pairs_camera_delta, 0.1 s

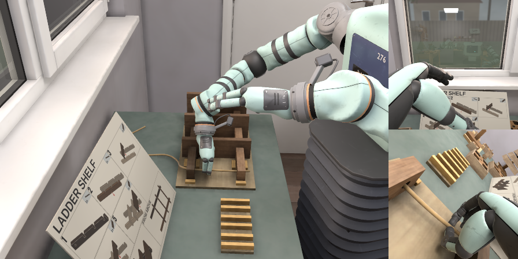R 41 129 1204, 0 85 53, -5 53 -85, 0, tips 15 30 91, 16 44 92, 6 36 58. L 76 -42 725, -43 16 89, 90 9 42, 81, tips 13 10 103, 18 -89 104, 3 -89 105. Base. Camera 764, -1 -85 -53

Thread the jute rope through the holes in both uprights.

R: position x=+20 y=-1 z=+1 rotation rx=+0.0 ry=+0.1 rz=-0.1 thumb thumb_x=+1 thumb_y=+10 thumb_z=-5 index index_x=+2 index_y=-9 index_z=-6 middle middle_x=+0 middle_y=+0 middle_z=-2 | L: position x=+0 y=+0 z=+0 | base forward=+0 left=+0 turn_left=+0.0
